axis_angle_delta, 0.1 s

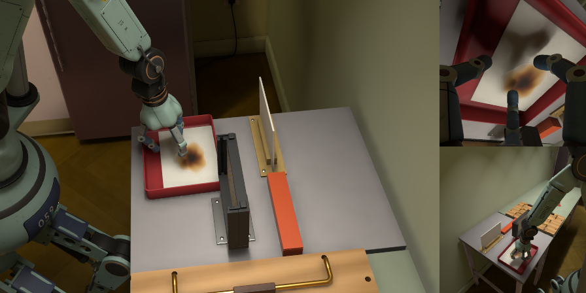R 273 213 40, 13 7 -99, 90 42 15, 62, tips 0 -39 147, 34 20 146, -33 19 146. Camera 669 -610 970, -22 66 -72, 96 29 -3

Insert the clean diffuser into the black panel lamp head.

position: 0.1 0.1 1.0; rotation: 0.36 -0.93 -0.01 0.9; gripper: 5.2; thumb: 0.0 0.6 -0.1; index: -0.6 -0.4 -0.1; middle: 0.6 -0.4 -0.1
